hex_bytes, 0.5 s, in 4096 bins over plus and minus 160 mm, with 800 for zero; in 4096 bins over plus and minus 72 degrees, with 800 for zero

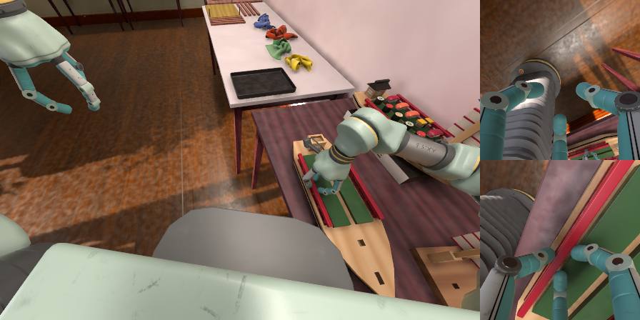R 241 497 267, -8 100 0, 99 8 14, 27, tips 0 -16 148, 20 12 147, -21 12 146. L -342 227 322, 1 100 0, -15 1 99, 46, tips 0 31 146, 26 -15 147, -27 -15 147. Base. Camera 586, 0 81 59, 100 0 0

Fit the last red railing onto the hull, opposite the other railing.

80878C75C8017F3802BC58007807F380F8017FF7FC8037FF800800800800800800ADC800800800800800800800800800800800800
